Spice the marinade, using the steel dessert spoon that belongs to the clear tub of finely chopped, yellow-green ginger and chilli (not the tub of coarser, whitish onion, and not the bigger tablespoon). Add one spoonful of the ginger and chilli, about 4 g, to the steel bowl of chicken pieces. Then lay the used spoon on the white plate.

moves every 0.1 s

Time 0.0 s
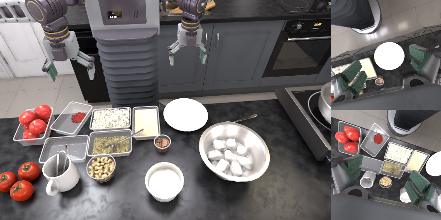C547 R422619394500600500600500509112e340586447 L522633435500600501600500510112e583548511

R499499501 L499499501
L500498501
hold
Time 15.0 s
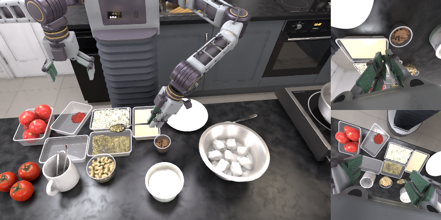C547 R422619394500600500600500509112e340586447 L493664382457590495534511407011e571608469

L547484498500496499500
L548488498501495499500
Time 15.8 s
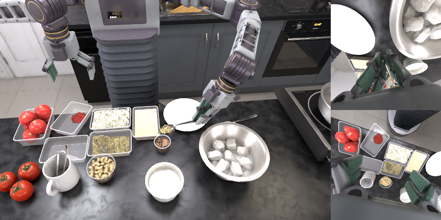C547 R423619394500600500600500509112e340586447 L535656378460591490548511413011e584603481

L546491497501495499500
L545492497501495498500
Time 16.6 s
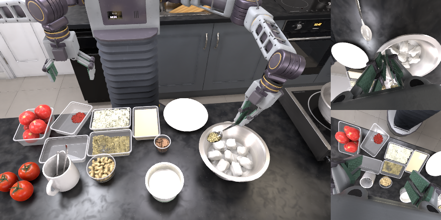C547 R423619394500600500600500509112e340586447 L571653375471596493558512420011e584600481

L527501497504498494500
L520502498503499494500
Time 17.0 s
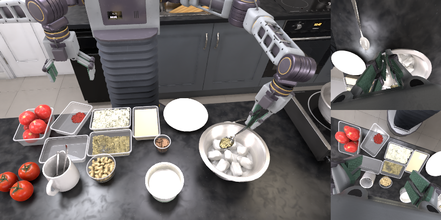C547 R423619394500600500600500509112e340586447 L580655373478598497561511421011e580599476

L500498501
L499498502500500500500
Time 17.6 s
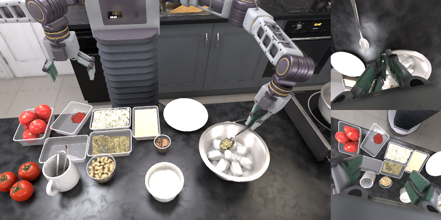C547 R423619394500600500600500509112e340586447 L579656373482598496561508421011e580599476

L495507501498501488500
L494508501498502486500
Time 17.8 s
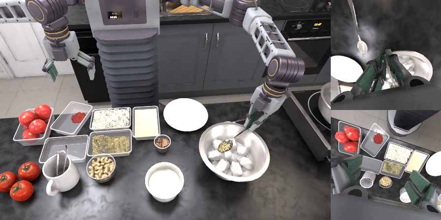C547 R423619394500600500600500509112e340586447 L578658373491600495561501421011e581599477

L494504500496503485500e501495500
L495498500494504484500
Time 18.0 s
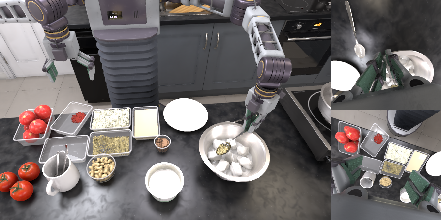C547 R423619394500600500600500509112e340586447 L578659373503600492558492419011e582598479

L495492499493504483500
L495489499493505483500
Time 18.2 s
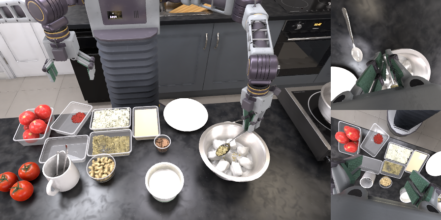C547 R423619394500600500600500509112e340586447 L577657372515598486554480418011e583597480

L495487499492506484500
L495488499492506485500
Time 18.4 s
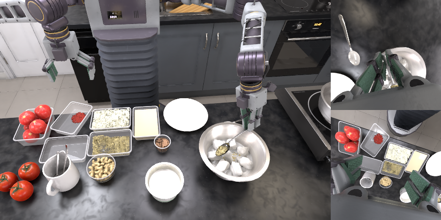C547 R423619394500600500600500509112e340586447 L576655372526594479547469417011e584596482

L496489499491507485500
L496490499490508486500
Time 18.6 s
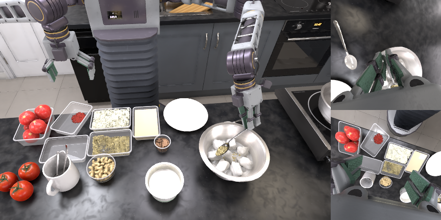C547 R423619394500600500600500509112e340586447 L575653371535589471538459417011e586595484

L496490500490508486500
L496490500490508487500
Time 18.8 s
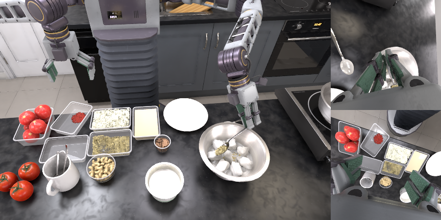C547 R423619394500600500600500509112e340586447 L574651371541583463528449419011e587595486

L496490500490508487500
L497491500489509487500e504498507
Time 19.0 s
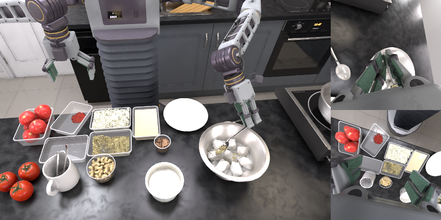C547 R423619394500600500600500509112e340586447 L574650371546576454518441421011e589595489

L497493501488509488500
L498495502488509489500
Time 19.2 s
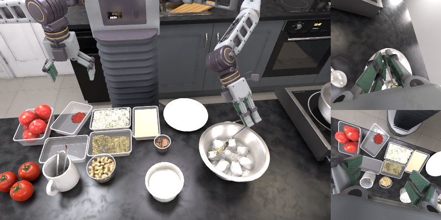C547 R423619394500600500600500509112e340586447 L573649371549567444507433426011e590594492

L498495502487509490500
L498496502487509490500
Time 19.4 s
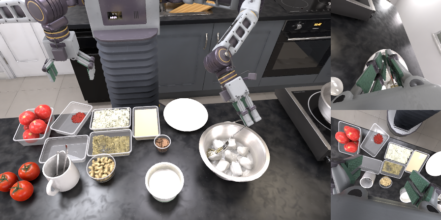C547 R423619394500600500600500509112e340586447 L573648371549557435497426433011e592596495

L499495502487509490500
L498496502488509490500
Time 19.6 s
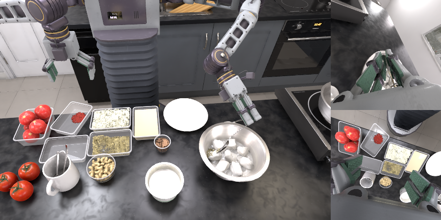C547 R423619394500600500600500509112e340586447 L573647371548547426487421441011e594597498

L498497502490508492500
L498497502492506494500
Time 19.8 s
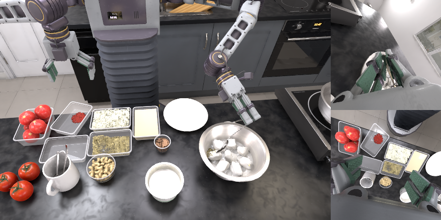C547 R423619394500600500600500509112e340586447 L573647371547539421480418447011e595598501

hold
hold
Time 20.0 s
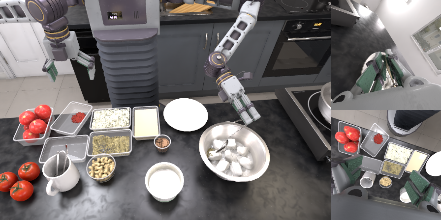C547 R423619394500600500600500509112e340586447 L573647372546537419478417449011e596599502

L499497501
hold
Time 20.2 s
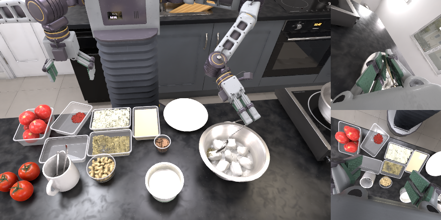C547 R423619394500600500600500509112e340586447 L573647372546537419478417449011e596599502

hold
hold
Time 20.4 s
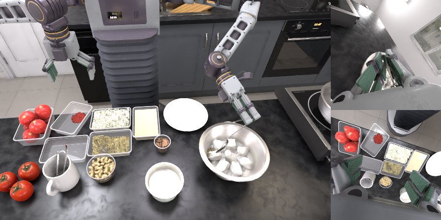C547 R423619394500600500600500509112e340586447 L573647372546537419478417449011e596599502

L498498501
L497497501
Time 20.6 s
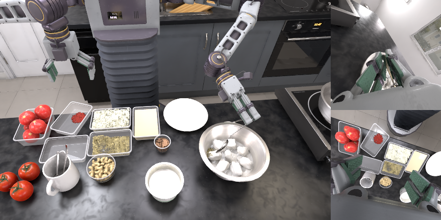C547 R423619394500600500600500509112e340586447 L572647372546537419478417449011e596599502

hold
hold
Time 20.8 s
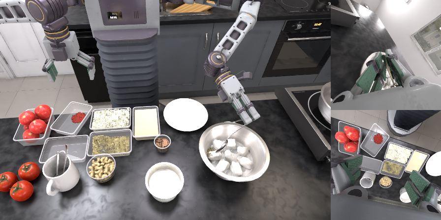C547 R423619394500600500600500509112e340586447 L572647372546537419478417449011e595599502

hold
hold
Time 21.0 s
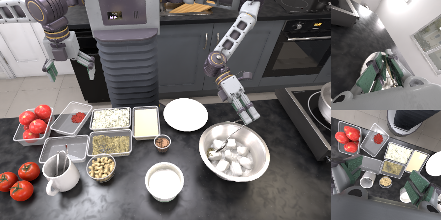C547 R423619394500600500600500509112e340586447 L572647372546537419478417449011e595599502

hold
hold
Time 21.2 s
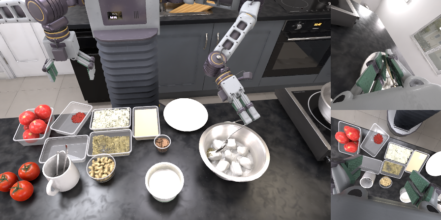C547 R423619394500600500600500509112e340586447 L572647372546537419478417449011e595599502

hold
hold
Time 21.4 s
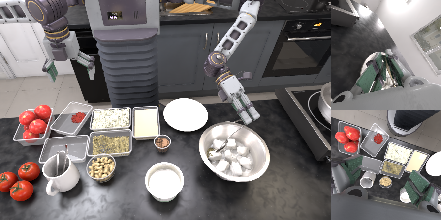C547 R423619394500600500600500509112e340586447 L572647371546537419478417449011e595599502

hold
hold
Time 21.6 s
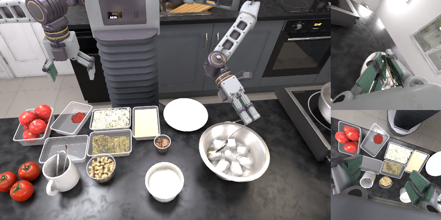C547 R423619394500600500600500509112e340586447 L572647371546537419478417449011e595599502

L497493507502499503500
L495488513505497507500
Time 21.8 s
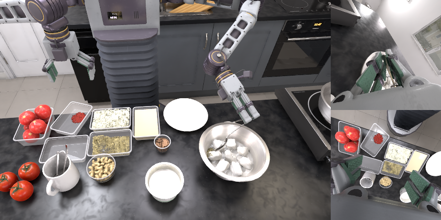C547 R423619394500600500600500509112e340586447 L572646373546540421481417447011e596599503

L492483519508496510500
L490481523511495513500
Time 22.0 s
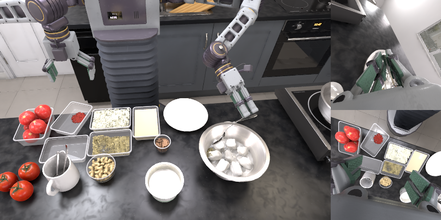C547 R423619394500600500600500509112e340586447 L570642377545549425489420441011e596597505

L489483526512495514500
L488487527513495514500
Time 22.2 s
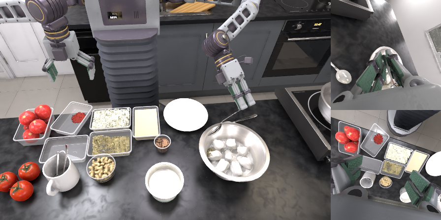C547 R423619394500600500600500509112e340586447 L568639383542560432500425434011e597595507

L487493528513496514500e501490505
L486497529513496514500
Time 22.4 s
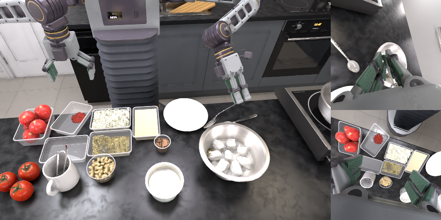C547 R423619394500600500600500509112e340586447 L565638389537570439509432427011e598594509

L486501531513497513500
L486505531514497513500
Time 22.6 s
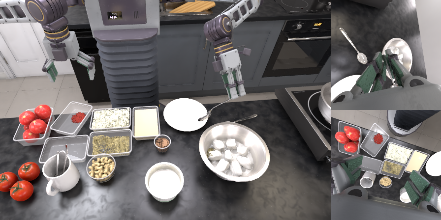C547 R423619394500600500600500509112e340586447 L563639395531579447516441421011e598593511

L486509530515497513500
L487512529515498513500
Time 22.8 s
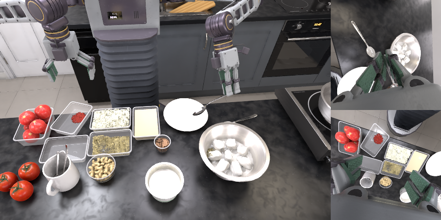C547 R423619394500600500600500509112e340586447 L560641401524587457523451416011e599593512

L488516527515499513500
L488520525515499513500
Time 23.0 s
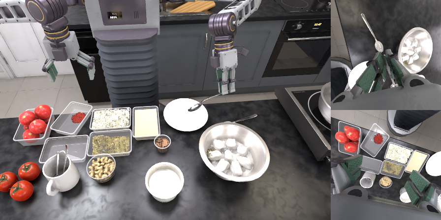C547 R423619394500600500600500509112e340586447 L558645407516593467528463411011e599593513

L489525523515499512500
L490529521516499512500
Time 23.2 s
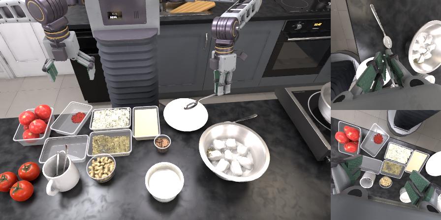C547 R423619394500600500600500509112e340586447 L556651412508597477531476408011e599594514

L490534520516500511500
L490537518515501511500
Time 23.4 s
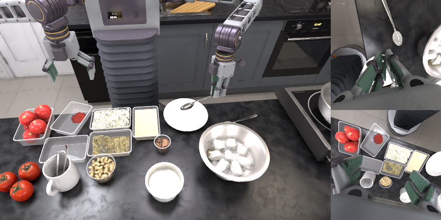C547 R423619394500600500600500509112e340586447 L554659416500599489532490406011e599595512

L491540516515501510500e496506487
L493541514513501509500e497505485
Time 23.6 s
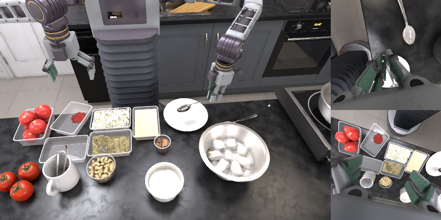C547 R423619394500600500600500509112e340586447 L552668419493600501532503405011e598597510

L494538511509500507500
L496534508504500505500
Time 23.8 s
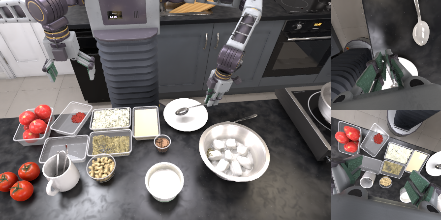C547 R423619394500600500600500509112e340586447 L551677421488599507532510406011e598598508

L498525504501500503500
L499516502500500502500
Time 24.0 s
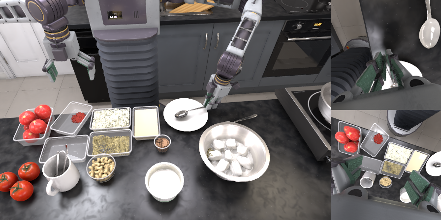C547 R423619394500600500600500509112e340586447 L551682421486599507531511406011e597600508

L499506501
L499501501
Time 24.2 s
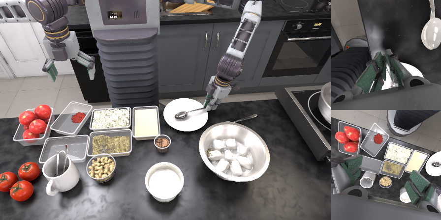C547 R423619394500600500600500509112e340586447 L551683421485599507531511406011e597600507

L499498501
hold
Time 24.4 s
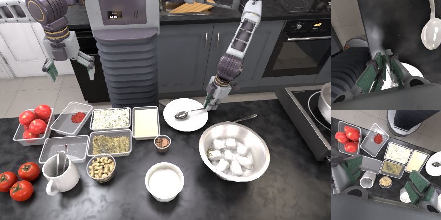C547 R423619394500600500600500509112e340586447 L551683421485599507531511406011e597600508

hold
hold
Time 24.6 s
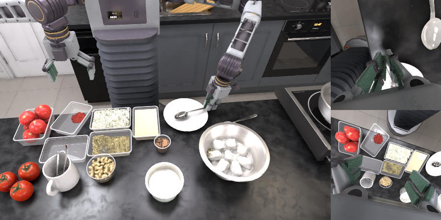C547 R423619394500600500600500509112e340586447 L551683421485599507531511406011e597600508

L499498501500500500533
hold
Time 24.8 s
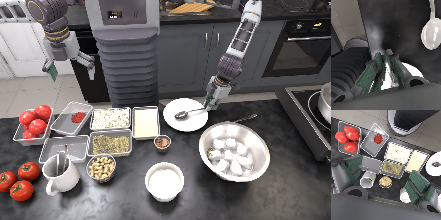C547 R423619394500600500600500509112e340586447 L551683421485599507531511406019e597600508

hold
hold
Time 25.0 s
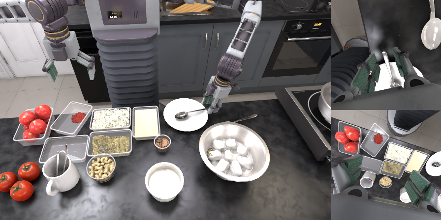C547 R423619394500600500600500509112e340586447 L551683421485599507531511406044e597600508

hold
hold
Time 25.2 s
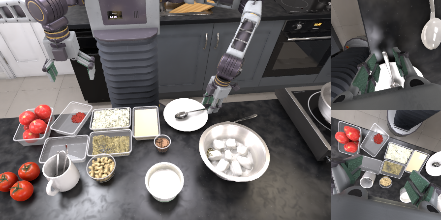C547 R423619394500600500600500509112e340586447 L551683421485599507531511406044e597600508

hold
hold
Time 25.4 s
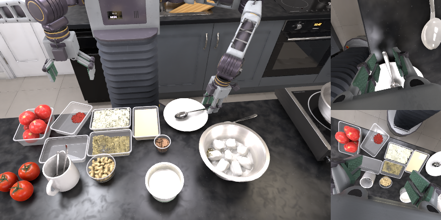C547 R423619394500600500600500509112e340586447 L551683421485599507531511406044e597600508

L499497501
L500491501
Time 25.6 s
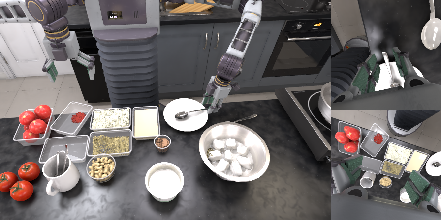C547 R423619394500600500600500509112e340586447 L551683421485599507531511406044e597600508

L501482501
L502472502
